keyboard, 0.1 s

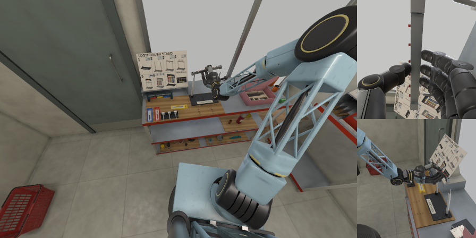R 218 539 822, -16 8 98, 15 99 -6, 15, tips 0 -22 175, 30 16 178, 0 16 178, -30 17 178. Base. Camera 844, 0 82 57, 100 0 0

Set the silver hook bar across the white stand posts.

> d5 f7 w4 i1 j2 x15
